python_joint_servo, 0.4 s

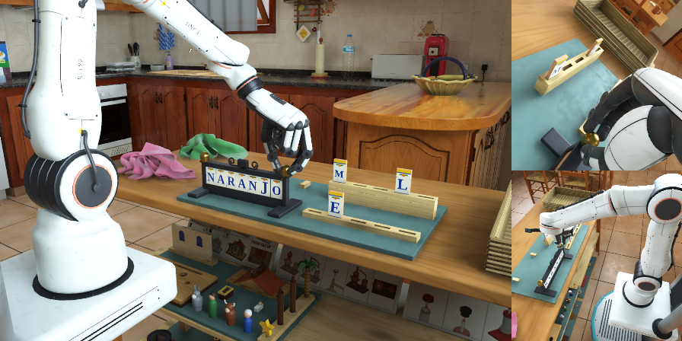R joints 2 1 118 -62 66 79, 542 -137 128, 1 0 -100, 25 -97 0, 16, tips 22 46 176, 34 83 178, 9 83 178, -14 60 80, -31 59 73. Torso joints 395. Camera -351 -650 425, 79 54 -29, 56 -83 -1
arm.servo_j([0.034, 0.025, 2.062, -1.076, 1.156, 1.386])
arm.gripper.move(0.016)
arm.move_thumb(0.022, 0.046, 0.176)
arm.move_index(0.034, 0.083, 0.178)
arm.move_middle(0.009, 0.083, 0.178)
arm.move_ring(-0.014, 0.060, 0.080)
arm.move_little(-0.031, 0.059, 0.073)
torso.move(0.395)

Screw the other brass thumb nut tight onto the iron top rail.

arm.servo_j([0.031, 0.329, 1.678, -1.112, 1.854, 1.701])
arm.gripper.move(0.001)
arm.move_thumb(0.021, 0.056, 0.173)
arm.move_index(0.033, 0.077, 0.176)
arm.move_middle(0.008, 0.077, 0.176)
arm.move_ring(-0.015, 0.061, 0.080)
